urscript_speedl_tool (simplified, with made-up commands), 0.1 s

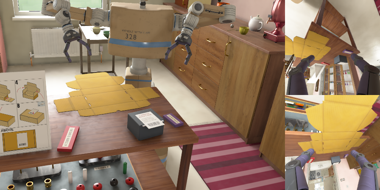R -307 530 1497, 44 79 -42, 84 -21 50, 100, tips 0 -58 146, 0 58 147. L 215 509 1482, -32 79 -52, 85 0 -52, 100, tips 0 59 146, 0 -58 147. Base. Camera 1497, 3 44 90, 100 -6 0

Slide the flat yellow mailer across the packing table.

right: speedl(in_tool([-0.001, 0.003, 0.000, 0.00, 0.00, 0.00]), a=5)
right: rq_move(52)
right: set_thumb([0.000, 0.000, 0.000])
right: set_index([0.000, 0.000, 0.000])
left: speedl(in_tool([0.002, 0.002, -0.001, 0.00, 0.00, 0.00]), a=5)
left: rq_move(53)
left: set_thumb([0.000, 0.000, 0.000])
left: set_index([0.000, 0.000, 0.000])
set_base([0.048, -0.203, 0.35])
